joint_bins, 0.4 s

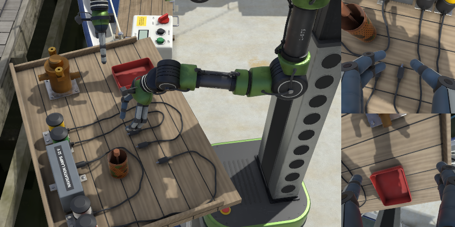R joints 3 19 83 44 -100 93, 595 -166 139, 5 6 -100, 2 -100 -5, 126, tips 0 -75 146, 12 74 147, -12 74 147. L joints -10 -8 104 21 -54 103, 537 152 90, 47 24 -85, 37 -93 -6, 42, tips 0 30 145, 12 -30 147, -12 -29 147. Torso joints 772. Base. Camera 548 1153 1241, -10 -66 -75, -99 15 0

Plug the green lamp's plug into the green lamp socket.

128 128 128 128 128 128 255 128 128 128 128 128 128 128 128 128 136 148 105 147 86 145 86 128 128 128 128 128 128 128 128 128 128 128 128 128
